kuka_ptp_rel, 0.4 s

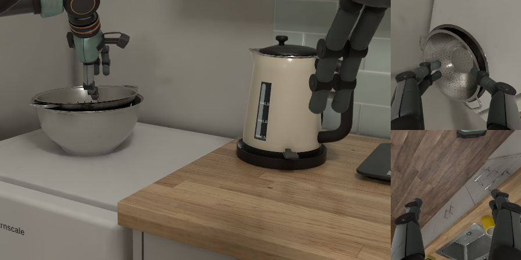R joints 58 0 58 0 -116 -90, 658 -237 1162, 0 0 -100, 0 100 0, 126, tips 0 -75 146, 12 74 147, -12 74 147. L joints 16 40 79 7 -82 63, 528 629 1033, 19 54 -82, -28 -77 -57, 55, tips 0 37 145, 12 -35 146, -12 -35 146. Torso joints 885. Camera 401 -628 1271, 26 93 -27, 96 -26 2

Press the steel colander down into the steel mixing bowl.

R: PTP_REL {A1 0.09, A2 -0.01, A3 -0.22, A4 -0.01, A5 0.11, A6 0.00}
L: PTP_REL {A1 -0.15, A2 -0.63, A3 -1.12, A4 -0.60, A5 1.23, A6 0.06}
L: GRIP(55.6)
